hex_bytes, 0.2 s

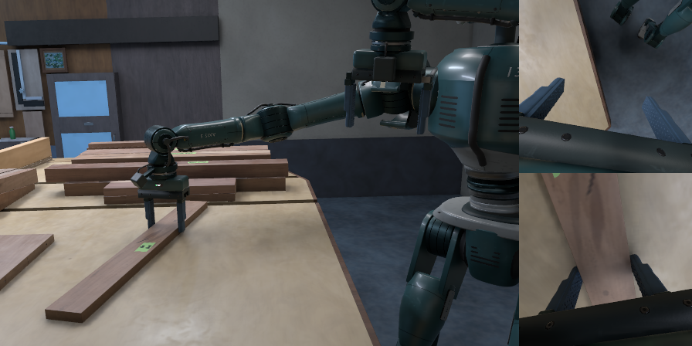R -232 381 1057, 0 100 -1, -97 0 23, 66. L 212 111 801, -1 100 10, 90 6 -44, 110. Camera 398, -1 24 97, 100 2 0

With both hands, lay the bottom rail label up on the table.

8038248008048016257E277174D884863854671000
